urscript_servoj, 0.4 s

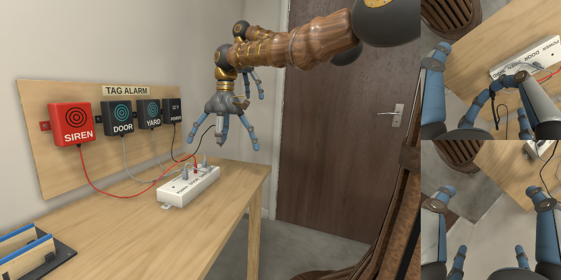R joints -62 23 43 97 -15 -112 -2, 584 43 292, 1 3 -100, 95 30 2, 195, tips 0 -110 179, 109 0 179, 0 109 179, -109 0 179. L joints -43 -22 36 113 10 -92 -45, 421 304 131, 5 3 -100, -59 81 0, 6, tips 0 12 162, 118 0 176, -1 -14 162, -118 0 176. Torso joints 731. Base. Camera -78 767 302, 75 -62 -23, -64 -77 -1
servoj([-1.0805, 0.3949, 0.7466, 1.6993, -0.2628, -1.9594, -0.0396]) # right
rq_move(0) # right
set_thumb([0.000, -0.110, 0.179]) # right
set_index([0.109, 0.000, 0.179]) # right
set_middle([0.000, 0.109, 0.179]) # right
set_ring([-0.109, 0.000, 0.179]) # right
servoj([-0.7418, -0.3892, 0.6299, 1.9729, 0.1823, -1.6069, -0.7787]) # left
rq_move(247) # left
set_thumb([0.000, 0.012, 0.162]) # left
set_index([0.118, 0.000, 0.176]) # left
set_middle([-0.001, -0.014, 0.162]) # left
set_ring([-0.118, 0.000, 0.176]) # left
set_torso([0.731])
set_base([0.000, 0.000, 0.0000])

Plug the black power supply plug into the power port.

servoj([-1.0804, 0.3949, 0.7465, 1.6980, -0.2629, -1.9577, -0.0392]) # right
servoj([-0.8317, -0.5032, 0.8985, 1.9641, 0.3774, -1.5622, -1.3505]) # left
rq_move(255) # left
set_thumb([0.000, -0.002, 0.149]) # left
set_index([0.116, 0.000, 0.177]) # left
set_middle([-0.002, 0.008, 0.144]) # left
set_ring([-0.116, 0.000, 0.176]) # left
set_base([0.000, 0.000, 0.0003])
